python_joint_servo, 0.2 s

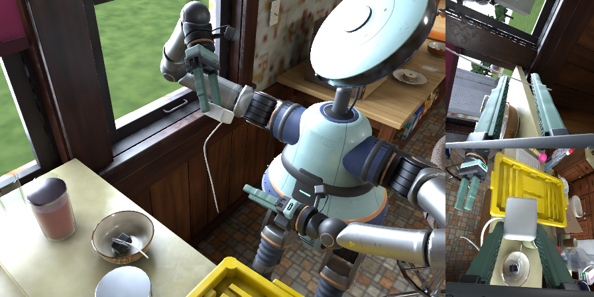R joints 127 63 -64 107 -54 87 -39, 346 -173 351, 44 63 -64, 82 1 57, 44. L joints 115 39 -126 133 80 20 128, 301 -75 121, -2 -99 -13, -46 13 -88, 32. Torso joints 371. Camera 877 298 792, -61 -50 -61, -65 76 3
right.servo_j([2.212, 1.103, -1.113, 1.871, -0.947, 1.513, -0.672])
right.gripper.move(0.044)
left.servo_j([2.016, 0.677, -2.194, 2.313, 1.402, 0.345, 2.241])
left.gripper.move(0.032)
torso.move(0.371)

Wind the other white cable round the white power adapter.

right.servo_j([2.215, 1.099, -1.112, 1.864, -0.946, 1.516, -0.672])
right.gripper.move(0.034)
left.servo_j([1.969, 0.619, -2.163, 2.279, 1.552, 0.346, 2.320])
torso.move(0.369)
